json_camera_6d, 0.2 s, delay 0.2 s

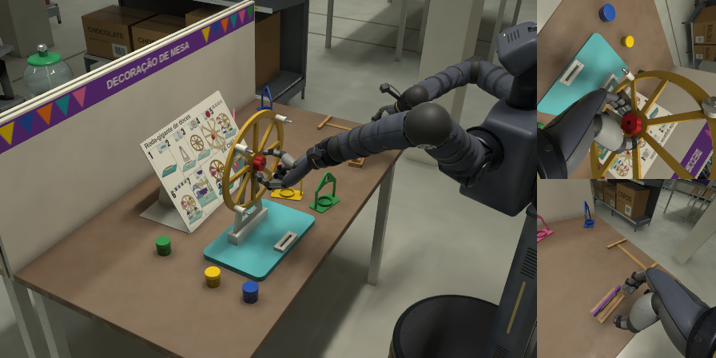R 366 -160 1971, -45 80 39, -3 -45 89, 50, tips 15 14 124, 24 79 126, 6 79 125, -10 40 66, -21 39 60. L -13 -38 1522, -85 -31 43, 24 -95 -21, 50, tips 15 -14 124, 24 -79 125, 6 -79 125, -9 -39 64, -21 -39 58. Base. Camera 1049, 0 -84 -54
{"right": {"position": [0.366, -0.160, 1.971], "rotation": [-0.890, -0.393, -0.229, -0.031, -0.450, 0.893], "gripper": 0.050, "thumb": [0.015, 0.014, 0.124], "index": [0.024, 0.079, 0.126], "middle": [0.006, 0.079, 0.125], "ring": [-0.010, 0.040, 0.066], "little": [-0.021, 0.039, 0.060]}, "left": {"position": [-0.013, -0.038, 1.522], "rotation": [-0.470, 0.072, -0.880, 0.238, -0.949, -0.205], "gripper": 0.050, "thumb": [0.015, -0.014, 0.124], "index": [0.024, -0.079, 0.125], "middle": [0.006, -0.079, 0.125], "ring": [-0.009, -0.039, 0.064], "little": [-0.021, -0.039, 0.058]}, "base": [0.000, 0.000, 0.000]}

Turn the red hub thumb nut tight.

{"right": {"position": [0.367, -0.160, 1.971], "rotation": [-0.890, -0.393, -0.229, -0.031, -0.450, 0.893], "gripper": 0.050, "thumb": [0.014, 0.014, 0.124], "index": [0.024, 0.080, 0.126], "middle": [0.006, 0.079, 0.125], "ring": [-0.010, 0.040, 0.066], "little": [-0.021, 0.039, 0.059]}, "left": {"position": [-0.010, -0.036, 1.521], "rotation": [-0.516, 0.627, -0.583, -0.091, -0.717, -0.691], "gripper": 0.051, "thumb": [0.015, -0.013, 0.124], "index": [0.024, -0.079, 0.125], "middle": [0.007, -0.079, 0.125], "ring": [-0.010, -0.040, 0.066], "little": [-0.022, -0.039, 0.059]}, "base": [0.000, 0.000, 0.000]}
